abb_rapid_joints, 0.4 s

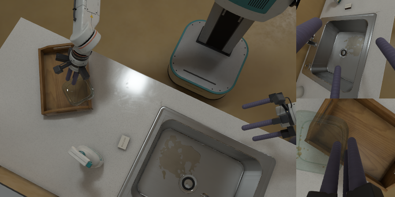R joints 115 69 61 96 52 75 -13, 709 -496 113, 48 -20 -85, 31 -87 38, 17. L joints 143 70 45 121 113 36 -47, 609 171 267, 50 -67 -55, -86 -42 -28, 116. Torso joints 761. Camera 869 -84 1158, -21 -9 -97, -44 90 1
T_ROB_R: MoveAbsJ [115.3,69.0,60.6,96.1,51.9,74.7,-13.2], vmax, fine, tool0;
T_ROB_R: g_MoveTo 16.7;
T_ROB_L: MoveAbsJ [143.3,69.6,44.5,120.7,112.7,36.4,-47.3], vmax, fine, tool0;
T_ROB_L: g_MoveTo 116.0;
Set_torso [760.7];

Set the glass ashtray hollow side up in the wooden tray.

T_ROB_R: MoveAbsJ [117.0,75.3,58.6,92.9,51.0,74.8,-15.5], vmax, fine, tool0;
T_ROB_R: g_MoveTo 7.4;
T_ROB_L: MoveAbsJ [143.2,69.6,44.5,120.6,112.7,36.4,-47.3], vmax, fine, tool0;
